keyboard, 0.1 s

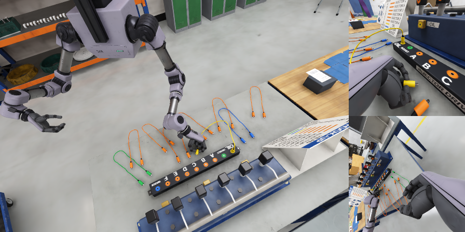R -676 620 500, 93 18 31, 10 70 -70, 24, tips 15 27 125, 22 66 126, 5 66 125, -13 67 122, -32 68 110. L 15 887 409, -3 85 -52, -99 -8 -8, 1, tips 13 -33 108, 22 -55 109, 5 -44 65, -12 -41 57, -27 -39 53. Base. Camera 893, -11 79 60, 99 13 0

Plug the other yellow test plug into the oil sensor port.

L> d4 r23 x1 thumb -1 5 3 index 0 -4 3 middle 0 -1 -1 little 0 -1 -1
